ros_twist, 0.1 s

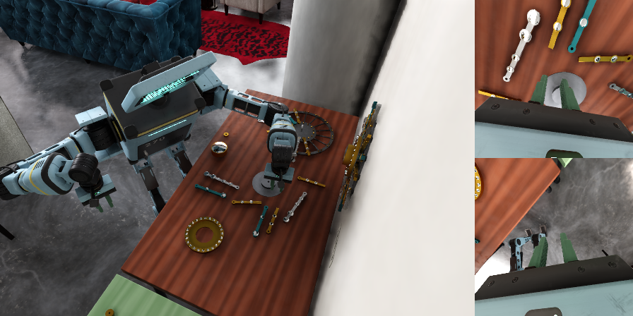R 356 -344 198, 1 0 -100, 0 -100 0, 26. L 581 272 81, 0 0 -100, -77 -64 -1, 26. Base. Camera 1120 -301 1120, -55 38 -74, 57 82 0

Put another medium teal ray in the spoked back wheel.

right_twist: {linear: {x: 0.000, y: 0.000, z: 0.000}, angular: {x: 0.00, y: 0.00, z: 0.00}}
right_gripper: {position: 0.026}
left_twist: {linear: {x: 0.100, y: -0.222, z: 0.000}, angular: {x: 0.01, y: -0.02, z: -0.22}}
left_gripper: {position: 0.026}
cmd_vel: {linear: {x: 0.000, y: 0.000}, angular: {z: 0.00}}
